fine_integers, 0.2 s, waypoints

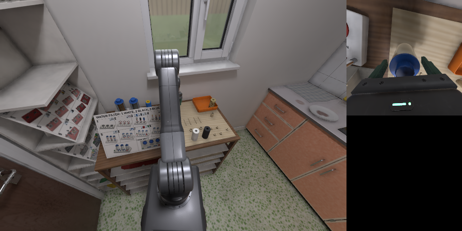R 681 7 102, 0 0 -100, 49 -87 0, 94. Base. Camera -87 2 777, 69 2 -72, 2 -100 0
68050,656,10186,30358,8029,-10,9374,0,0,0

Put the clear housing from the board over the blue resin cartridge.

68054,638,10167,30364,8029,-39,5374,-1,17,0
